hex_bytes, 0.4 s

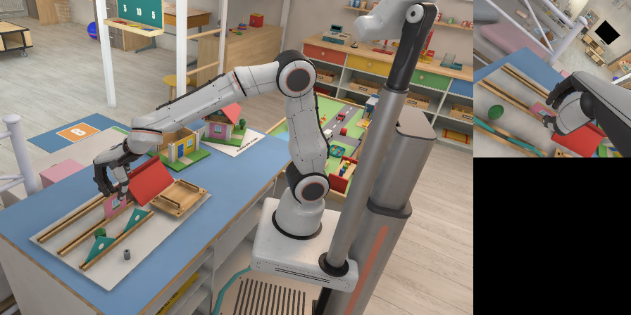R -323 715 867, 1 100 0, -87 1 49, 28, tips 22 42 176, 33 91 178, 9 91 178, -14 57 94, -31 56 84. Base. Camera 819, 5 53 84, 100 -9 0

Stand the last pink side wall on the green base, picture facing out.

80680492D80B7F77FDCB6800800800800800800800800800800800800800800800800800800
